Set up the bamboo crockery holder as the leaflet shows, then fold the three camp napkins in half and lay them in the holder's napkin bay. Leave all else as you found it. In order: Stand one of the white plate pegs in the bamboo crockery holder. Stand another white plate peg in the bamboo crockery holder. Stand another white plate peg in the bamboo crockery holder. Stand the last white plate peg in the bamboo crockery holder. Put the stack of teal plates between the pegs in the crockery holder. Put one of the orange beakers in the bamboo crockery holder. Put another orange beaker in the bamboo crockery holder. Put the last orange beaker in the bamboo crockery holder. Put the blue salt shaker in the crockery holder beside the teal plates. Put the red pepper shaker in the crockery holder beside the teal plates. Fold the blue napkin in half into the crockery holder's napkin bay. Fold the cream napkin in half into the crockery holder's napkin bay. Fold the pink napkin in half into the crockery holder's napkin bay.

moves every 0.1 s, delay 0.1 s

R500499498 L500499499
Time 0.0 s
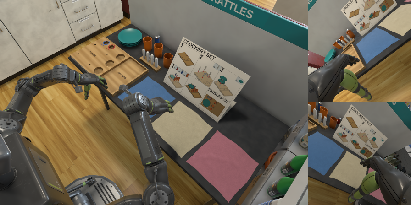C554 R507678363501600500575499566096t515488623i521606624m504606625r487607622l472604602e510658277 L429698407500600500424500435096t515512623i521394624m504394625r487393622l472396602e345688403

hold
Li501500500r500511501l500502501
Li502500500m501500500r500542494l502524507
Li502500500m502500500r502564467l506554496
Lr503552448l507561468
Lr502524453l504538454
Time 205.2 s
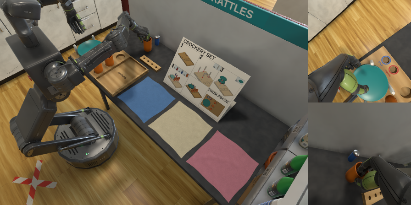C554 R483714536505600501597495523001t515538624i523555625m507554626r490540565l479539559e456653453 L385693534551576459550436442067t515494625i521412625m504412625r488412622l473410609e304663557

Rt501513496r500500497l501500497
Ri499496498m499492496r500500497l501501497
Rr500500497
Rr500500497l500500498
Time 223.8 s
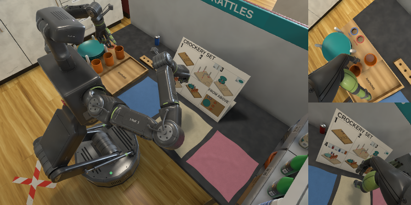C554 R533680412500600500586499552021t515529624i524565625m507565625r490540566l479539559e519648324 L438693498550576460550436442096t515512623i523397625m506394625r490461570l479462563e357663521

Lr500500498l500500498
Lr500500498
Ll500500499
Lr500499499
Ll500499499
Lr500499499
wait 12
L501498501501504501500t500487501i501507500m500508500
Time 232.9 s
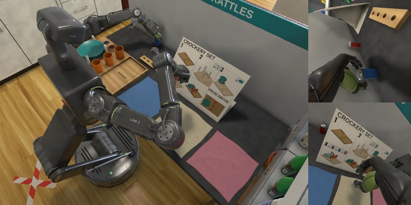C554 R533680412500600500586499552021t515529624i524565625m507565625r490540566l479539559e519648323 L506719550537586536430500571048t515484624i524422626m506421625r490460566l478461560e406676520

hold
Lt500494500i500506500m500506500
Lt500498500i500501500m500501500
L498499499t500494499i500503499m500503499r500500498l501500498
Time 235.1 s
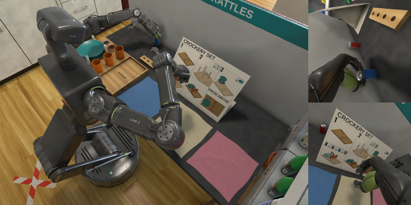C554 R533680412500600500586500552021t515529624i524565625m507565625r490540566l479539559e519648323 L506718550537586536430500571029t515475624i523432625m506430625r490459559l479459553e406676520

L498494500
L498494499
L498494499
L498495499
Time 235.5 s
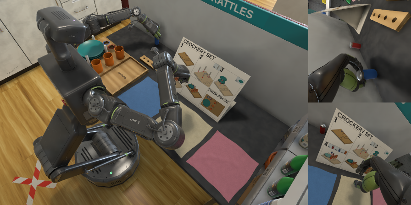C554 R533680412500600500586500552021t515529624i524565625m507565625r490540566l479539559e519648323 L506716549537586536430500571029t515475624i523432625m506431625r490458558l478459553e405675520

hold
hold
hold
L496496500
L494493499
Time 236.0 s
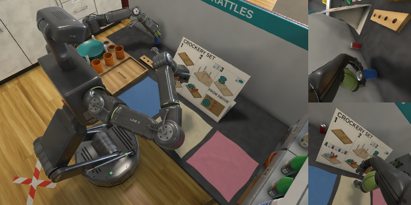C554 R533680412500600500586500552021t515529624i524565625m507565625r490540566l479539559e519648323 L506716549537586536430500571029t515475624i523432625m506431625r490458558l478459553e405675520

L491490499
L489488498
L485485499
L482484499
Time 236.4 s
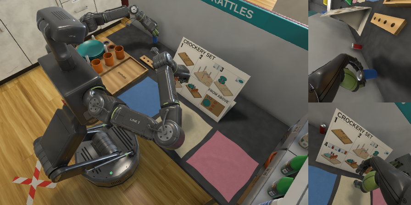C554 R533680412500600500586500552021t515529624i524565625m507565625r490540566l479539559e519648323 L501711549537585537430500571029t515475624i523432625m506431625r490458558l478459553e399673522

L476486499
L471490499
L467493500e468497505
L467495500499501500500e470495504
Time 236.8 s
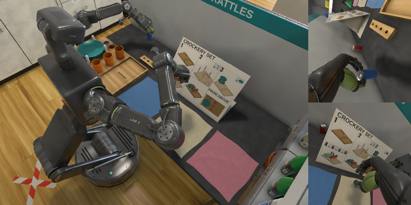C554 R533680412500600501586500552021t515529624i524565625m507565625r490540566l479539559e519648323 L491707549537585537429500571029t515475624i523432625m506431625r490458558l478459553e391672524

L467496500
L468498500
L467498501500501501500
L467498501
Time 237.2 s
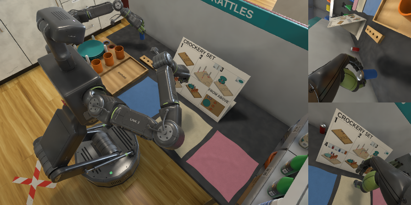C554 R533680412500600500586500552021t515529624i524565625m507565625r490540566l479539559e519648323 L476706549537586536430500572029t515475624i523432625m506431625r490458558l478459553e374671524

L468498500500501500500
L468500500
L467500500500501500500
L467499500
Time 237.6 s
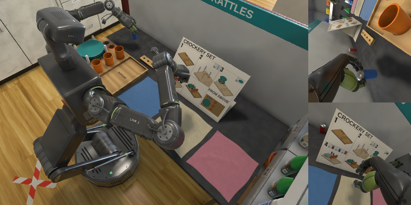C554 R533680412500600500586500552021t515529624i524565625m507565625r490540566l479539559e519648323 L462706549538585536431500573029t515475624i523432625m506431625r490458558l478459553e361671522

L467499500500501500500
L468499500
L468499500499501500500
L468499500
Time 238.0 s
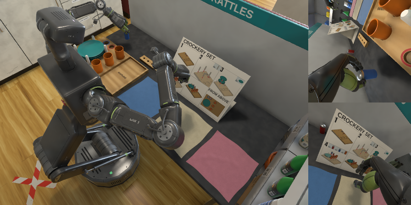C554 R533680412500600500586500552021t515529624i524565625m507565625r490540566l479539559e519648324 L448706549538585535432500573029t515475624i523432625m506431625r490458558l478459553e349670519

L468500500500501500500
L468500499
L468500499500501501500
L468500498
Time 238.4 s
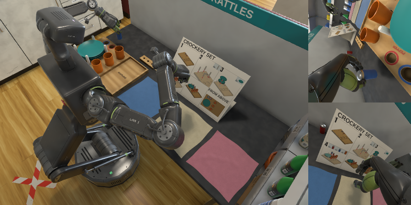C554 R533680412500600500586499552021t515529624i524565625m507565625r490540566l479539559e519648324 L434706549538586535433500574029t515475624i523432625m506431625r490458558l478459553e339668513

L468500498500501500500
L468501497
L472503495
L476503493
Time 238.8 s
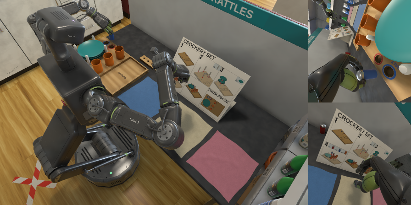C554 R533680412500600500586499552021t515529624i524565625m507565625r490540566l479539559e519648324 L421707548539585534434500575029t515475624i523432625m506431625r490458558l478459553e329665507

L481503493
L485502495
L489502496
L492502497
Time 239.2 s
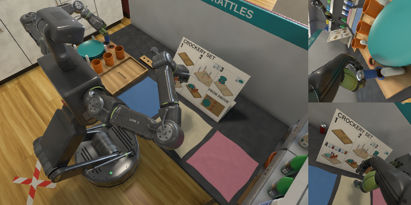C554 R533680412500600500586499552021t515529624i524565625m507565625r490540566l479539559e519648324 L414709546539586534434500575029t515475624i523432625m506431625r490458558l478459553e324662502

L496500498
L499499499
hold
hold
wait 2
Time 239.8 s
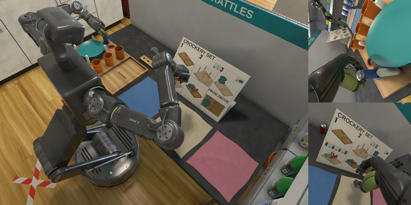C554 R533680412500600500586499552021t515529624i524565625m507565625r490540566l479539559e519648324 L413709545539586534434500575029t515475624i523432625m506431625r490458558l478459553e324662501

L501499499
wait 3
L500500499
L500501499
L500502500499500501500
L500502500
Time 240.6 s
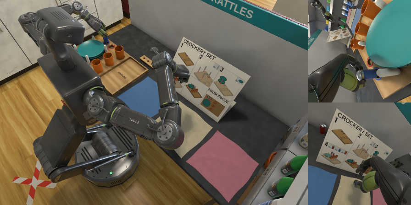C554 R533680412500600500586499552021t515529624i524565625m507565625r490540566l479539559e519648324 L413710545538586534434500575029t515475624i523432625m506431625r490458558l478459553e324662502

L500503500
L500503500
L500502499499500501500
L500501499
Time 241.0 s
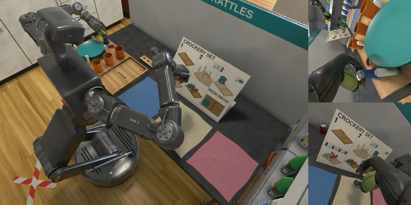C554 R533680412500600500586499552021t515529624i524565625m507565625r490540566l479539559e519648324 L413711545538587533434500575029t515475624i523432625m506431625r490458558l478459553e324662502

hold
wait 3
L501500499
L501501499
L500502500
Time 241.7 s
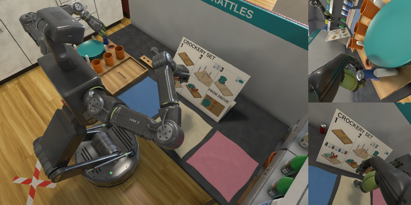C554 R533680412500600500586499552021t515529624i524565625m507565625r490540566l479539559e519648324 L413712545537587532434500575029t515475624i523432625m506431625r490458558l478459553e324662502

L500503500
L500503499
L500502499
L500502499
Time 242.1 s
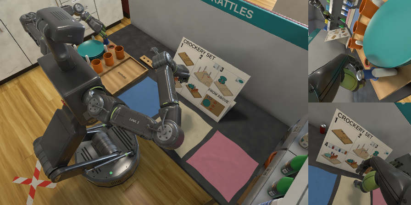C554 R533680412500600500586499552021t515529624i524565625m507565625r490540566l479539559e519648324 L413714545537587532434501575029t515475624i523432625m506431625r490458558l478459553e325662502

L500502500
L500502500
L500502500
L501503499
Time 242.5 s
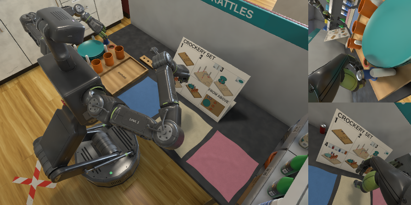C554 R533680412500600500586499552021t515529624i524565625m507565625r490540566l479539559e519648324 L413715545537587532434501575029t515475624i523432625m506431625r490458558l478459553e325662503

L501503499
L500502499
L500502499
L500502500
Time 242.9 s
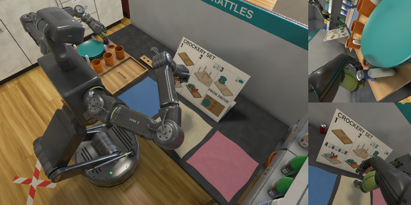C554 R533680412500600500586499552021t515529624i524565625m507565625r490540566l479539559e519648324 L413716545537587532434501575029t515475624i523432625m506431625r490458558l478459553e325662503

L500502500
L500502500
L500499500
hold
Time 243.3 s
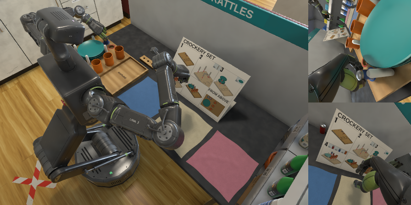C554 R533680412500600501586499552021t515529624i524565625m507565625r490540566l479539559e519648324 L413717545537587532434501575029t515475624i523432625m506430625r490458558l478459553e325663503

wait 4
Lm500502500
Lt500498500i500501500m500501500
Lt500501500i500499500m500499500
Lt500503500i500497500m500497500
